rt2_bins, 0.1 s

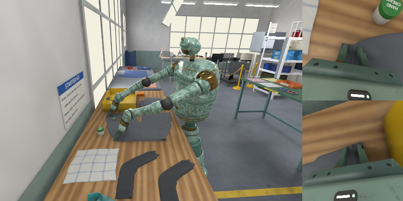R 692 -339 818, 53 -11 -84, -21 -98 -1, 30. L 660 59 818, 49 -10 -86, -22 -98 -1, 30. Base. Camera 723 1132 1518, -28 -89 -36, -96 29 2

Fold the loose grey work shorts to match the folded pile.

0 128 129 129 129 129 128 197 128 127 127 129 127 128 198 128 128 128
